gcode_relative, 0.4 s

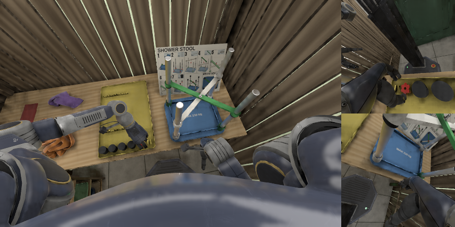R 167 -169 927, -40 2 -92, 88 -26 -39, 96, tips 15 -12 123, 21 106 124, 4 106 125, -13 107 122, -28 104 102. L 281 142 865, 0 0 -100, 81 58 0, 44, tips 15 -17 125, 24 -77 125, 6 -76 125, -10 -40 67, -21 -39 60. Base. Head -6 64. Camera 93 -6 1566, 44 -5 -90, -11 -99 0

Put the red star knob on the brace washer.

T2 G91 G1 X-0.6 Y-2.3 Z-15.0 A-0.5 B0.1 C-3.0 S44.0
